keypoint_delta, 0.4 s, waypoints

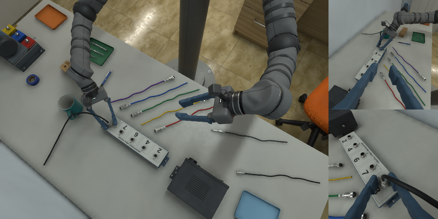R -283 835 238, 30 72 -63, -90 0 -44, 27. L 29 604 215, -79 60 13, 26 14 96, 30. Camera 897, -5 94 34, 100 5 0

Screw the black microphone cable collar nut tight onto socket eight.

R490499497511498508515498501 L499500500
